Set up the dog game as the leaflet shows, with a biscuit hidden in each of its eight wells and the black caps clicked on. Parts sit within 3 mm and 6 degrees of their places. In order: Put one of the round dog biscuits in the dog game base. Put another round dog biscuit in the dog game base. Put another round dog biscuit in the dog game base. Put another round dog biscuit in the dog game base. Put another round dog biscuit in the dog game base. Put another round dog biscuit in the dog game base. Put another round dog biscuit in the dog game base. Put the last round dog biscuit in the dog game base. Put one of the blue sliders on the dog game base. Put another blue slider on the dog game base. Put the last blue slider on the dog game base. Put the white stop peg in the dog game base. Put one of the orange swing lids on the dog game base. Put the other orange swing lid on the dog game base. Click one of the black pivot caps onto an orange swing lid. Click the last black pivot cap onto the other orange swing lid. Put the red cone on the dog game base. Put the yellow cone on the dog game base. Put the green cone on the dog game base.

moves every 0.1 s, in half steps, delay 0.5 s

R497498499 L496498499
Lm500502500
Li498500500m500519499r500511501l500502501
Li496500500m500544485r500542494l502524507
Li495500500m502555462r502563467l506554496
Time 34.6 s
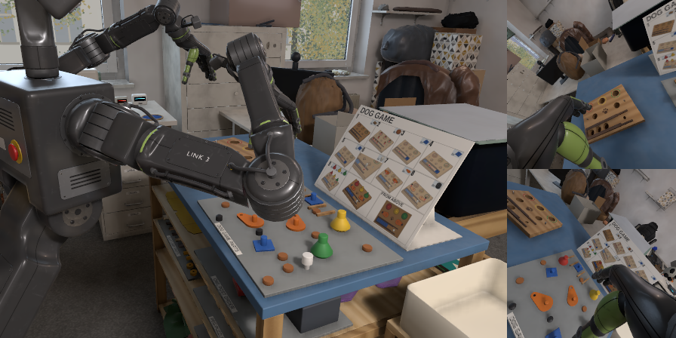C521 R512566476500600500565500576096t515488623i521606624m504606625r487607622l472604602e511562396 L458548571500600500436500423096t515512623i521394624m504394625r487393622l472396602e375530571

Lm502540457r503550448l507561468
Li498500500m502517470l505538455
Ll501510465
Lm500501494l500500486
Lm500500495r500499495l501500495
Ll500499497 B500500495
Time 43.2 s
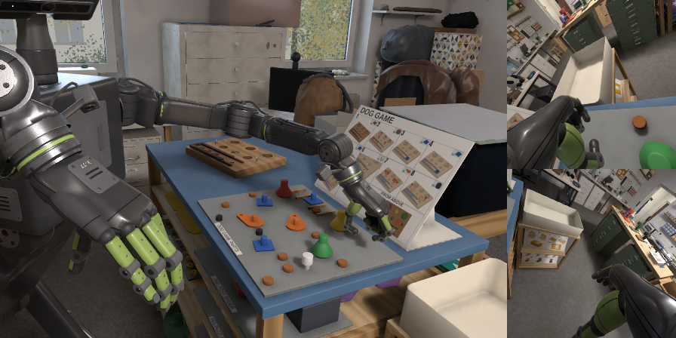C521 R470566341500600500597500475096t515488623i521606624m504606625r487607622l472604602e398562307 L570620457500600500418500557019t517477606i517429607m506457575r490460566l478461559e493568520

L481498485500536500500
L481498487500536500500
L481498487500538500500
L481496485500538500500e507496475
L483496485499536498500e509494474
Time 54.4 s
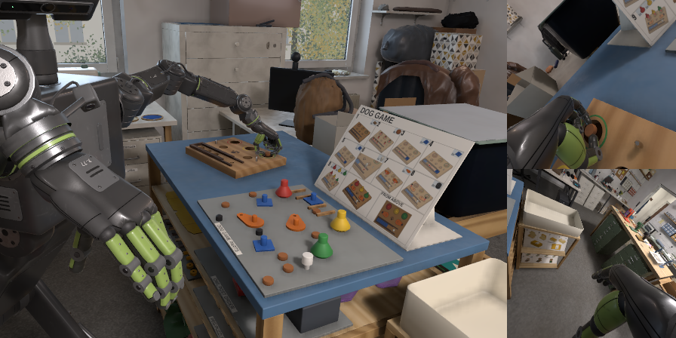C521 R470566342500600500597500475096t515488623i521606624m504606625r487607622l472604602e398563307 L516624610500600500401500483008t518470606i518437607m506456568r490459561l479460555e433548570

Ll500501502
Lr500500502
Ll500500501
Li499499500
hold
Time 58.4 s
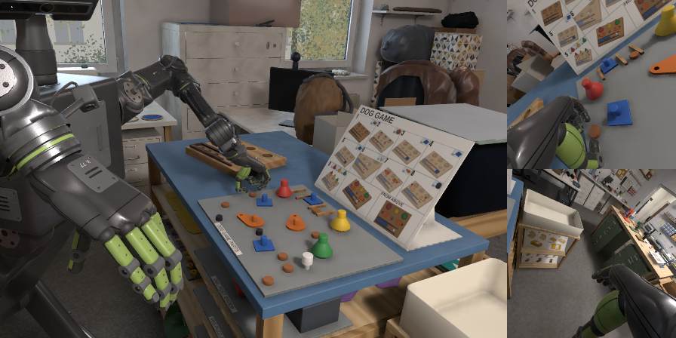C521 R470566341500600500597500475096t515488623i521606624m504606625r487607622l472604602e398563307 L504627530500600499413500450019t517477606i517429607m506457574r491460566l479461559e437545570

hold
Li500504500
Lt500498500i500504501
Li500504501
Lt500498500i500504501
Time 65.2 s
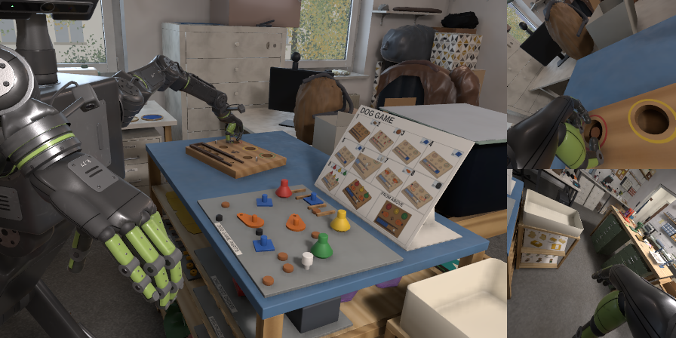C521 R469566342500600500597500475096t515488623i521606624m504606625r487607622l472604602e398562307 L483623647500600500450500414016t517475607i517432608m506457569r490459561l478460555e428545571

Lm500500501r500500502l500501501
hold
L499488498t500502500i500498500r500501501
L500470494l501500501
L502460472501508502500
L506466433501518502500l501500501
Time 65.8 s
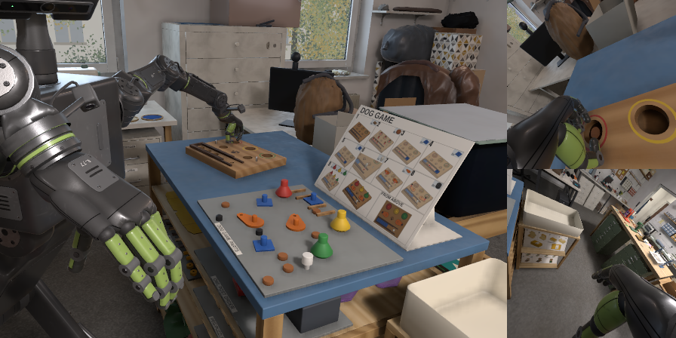C521 R469566342500600500597500475096t515488623i521606624m504606625r487607622l472604602e398562307 L483623647500600500450500414016t517475606i517431608m506457574r490459565l478460558e428545571

L512476404500526500500
L513488393500530500500
L514496391500530500500
L514500391497530499500
L514500391497530499500
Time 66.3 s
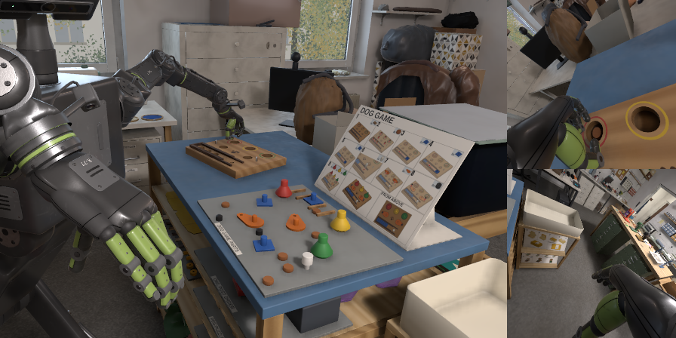C521 R470566342500600500597500475096t515488623i521606624m504606625r487607622l472604602e398562307 L484617640500600500444500417019t517477606i517429608m506457574r490460566l479460560e423537570

L514498391498530501500
L514498391498530501500
L514498391500530500500
L515500388499530498500
L516500390497530499500
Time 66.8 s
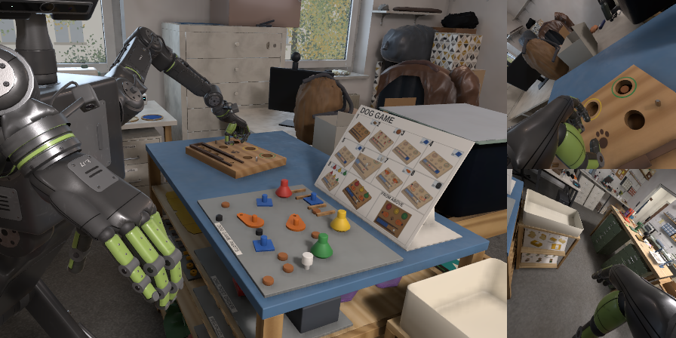C521 R469566342500600500597500475096t515488623i521606624m504606625r487607622l472604602e398562307 L488616611500600501423501436019t517477606i517429608m506457574r490460566l479461560e417522566

L513500393498530501500
L513500393498530501500
L515498393500532500500
L515498393500532500500
L515500393498530501500
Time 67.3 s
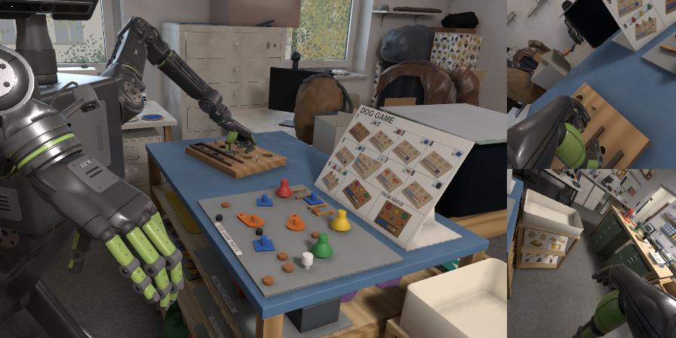C521 R469566342500600500597500475096t515488623i521606624m504606625r487607622l472604602e398563307 L492616582500600500408501461019t517477606i517429608m506457574r490460566l479461560e413519564

L515500393498530501500
L515500393500530500500
L515498393500530500500
L513498393500530500500e540540513
L513500395500530500500e546548513
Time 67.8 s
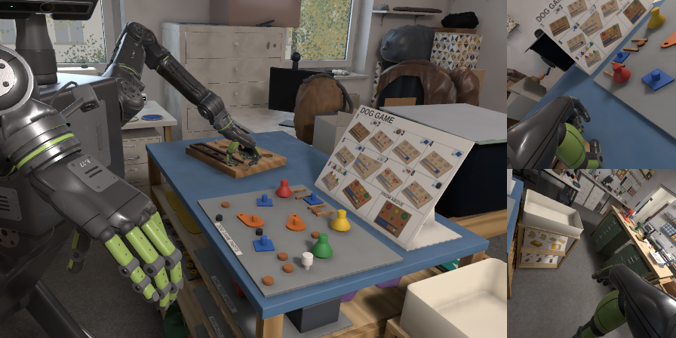C521 R469566342500600500597500475096t515488623i521606624m504606625r487607622l472604602e398562307 L496616552500600500401500489019t517477606i517429608m506457574r490460566l479461560e413523566

L515498395498530501500
L513498393498530501500
L513498393500530500500
L513498393500530500500
L515498395500530500500
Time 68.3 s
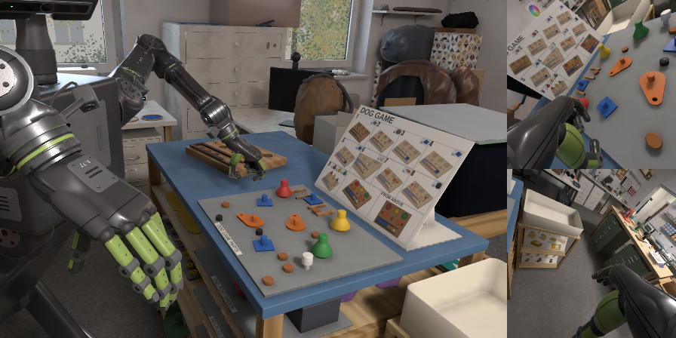C521 R469566341500600500597500475096t515488623i521606624m504606625r487607622l472604602e398563307 L500616523500600501402500518019t517477606i517429608m506457574r490460566l479461560e423533569

L515498395499530498500
L513498395497530499500
L513498393498530501500
L513498393500530500500e587572435
L513498393500530500500e582558428
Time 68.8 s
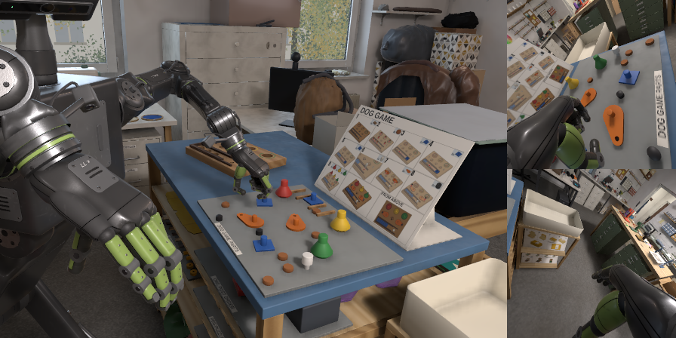C521 R470566341500600500597500475096t515488623i521606624m504606625r487607622l472604602e398563307 L504616493500600501411499545019t517477606i517429608m506457574r490460566l479461560e443553568

L513498393499530498500e576550422
L511498394499530498500
L511498396499530498500
L511496396500530500500
L511500400498528501500
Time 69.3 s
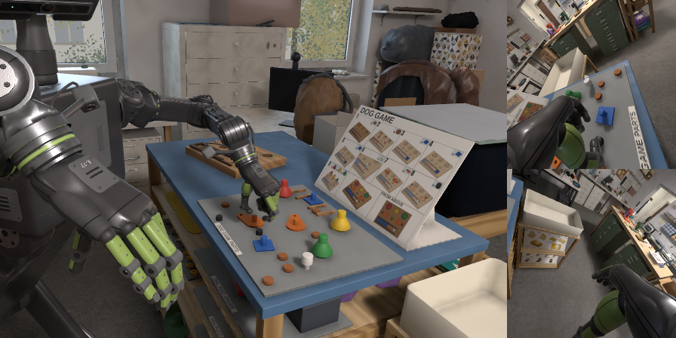C521 R470566341500600500597500475096t515488623i521606624m504606625r487607622l472604602e398563307 L508616467500600500425500566019t517477606i517429608m506457574r490460566l479461560e462572557

L510508407497526499500
L508518432499520498500
L502524468499510498500
L500522494
L499510503498500501500
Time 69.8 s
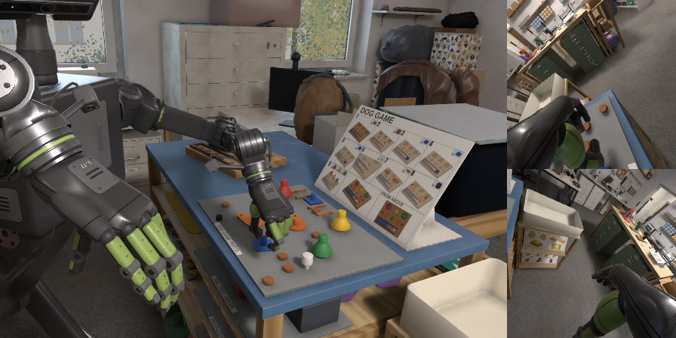C521 R470567341500600500597500475096t515488623i521606624m504606625r487607622l472604602e398563307 L512616435499600501449499586019t517477606i517429608m506457574r490460566l479461560e484583528

L499502504498500501500
hold
hold
hold
hold
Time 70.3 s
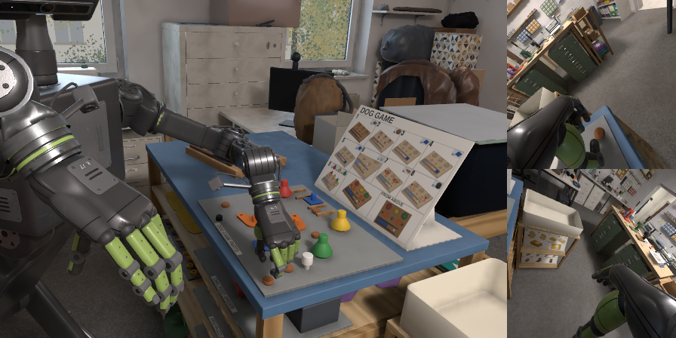C521 R470566341500600500597500475096t515488623i521606624m504606625r487607622l472604602e398563307 L513621425500600501458499591019t517477606i517429608m506457574r490460566l479461560e486587519

L498498507
hold
hold
hold
L499508498
L501520496
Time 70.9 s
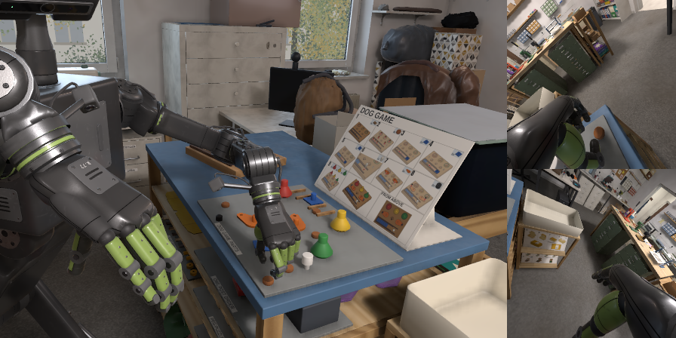C521 R470567341500600500597500475096t515488623i521606624m504606625r487607622l472604602e398563307 L514622425500600500458500591019t517477606i517429608m506457574r490460566l479461560e486587520

L501528496
L501532497
L500526500
L499516503
L499506503
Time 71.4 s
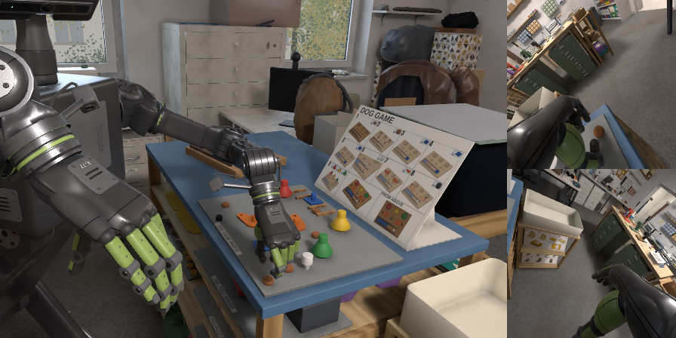C521 R470566341500600500597500475096t515488623i521606624m504606625r487607622l472604602e398563307 L514622425500600500458500591019t517477606i517429608m506457574r490460566l479461560e486587520

hold
Lt500495500i500505500
hold
Li500505500
Lt500498500i500505500
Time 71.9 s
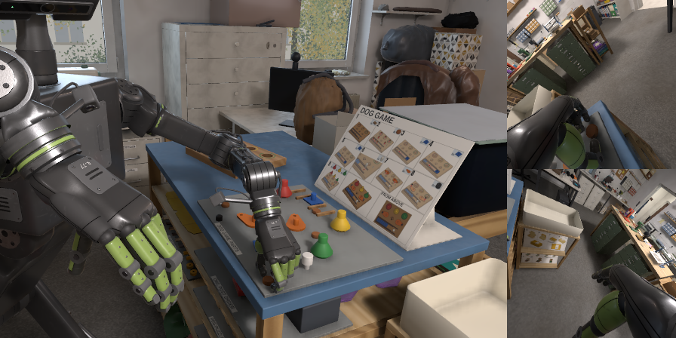C521 R470567341500600500597500475096t515488623i521606624m504606625r487607622l472604602e398563307 L514630424500600500458500591019t517477606i517429607m506457574r490460566l479461560e484590519

hold
Li500502500
Lt500500499m500500499r500500499l500500499
Lm500500497r500500497l500500497
Lt500498499i500503499
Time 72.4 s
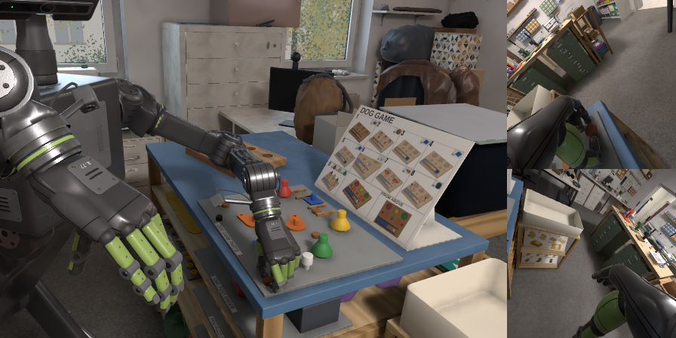C521 R470567341500600500597500475096t515488623i521606624m504606625r487607622l472604602e398563307 L514630424500600500458500591011t517472607i518435607m506457574r490460566l479461560e484590519

Lm500500497r500500497l500500497
Lm500500497r500499498
hold
Lr500499499
L499496503l500499499
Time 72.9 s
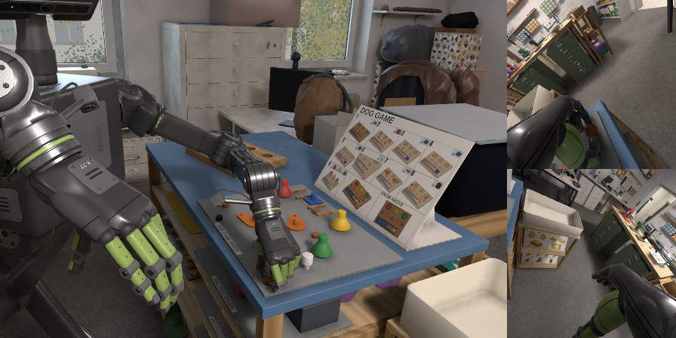C521 R470567341500600500597500475096t515488623i521606624m504606625r487607622l472604602e398563307 L514630424500600500458500591011t517472606i518436607m506457572r490460563l479460557e484590519

L499480503t500499500
L499458504
L500436521500496500500e511466515
L501424544500492500500
L502444573500486500500
L503474596500480500500
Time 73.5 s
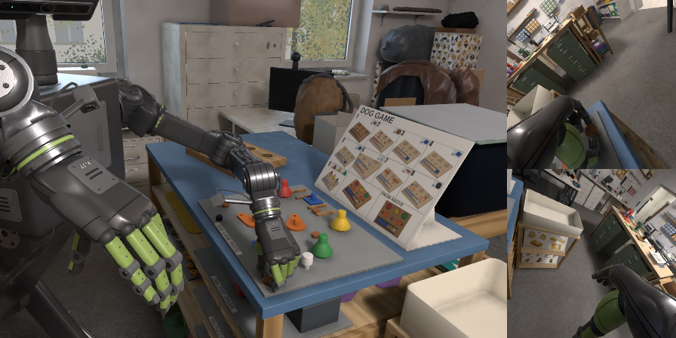C521 R470567341500600500597500475096t515488623i521606624m504606625r487607622l472604602e398563307 L514629424500600500458500591009t517471606i518437607m507457569r490459561l478460555e485590519

L502490606500478500500
L500496607500478500500
L498500606500480500500
L496500606501480502500
L494498607501480502500
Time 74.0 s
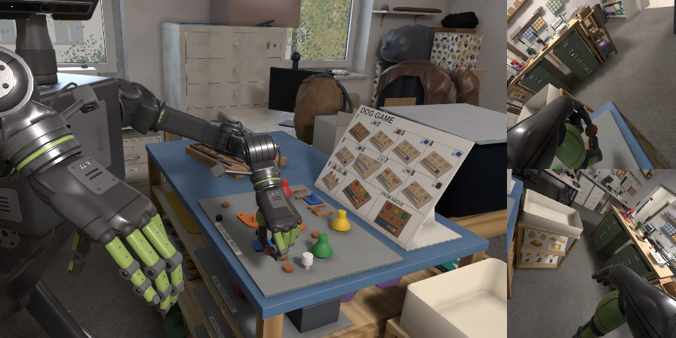C521 R470567341500600501597500475096t515488623i521606624m504606625r487607622l472604602e398562307 L515615436500600500451500587009t517471606i518437607m507457569r490459561l478459555e482582531

L491500605500480500500
L489500606500478500500
L487498605500478500500
L485498605501480502500
L482498604503480501500
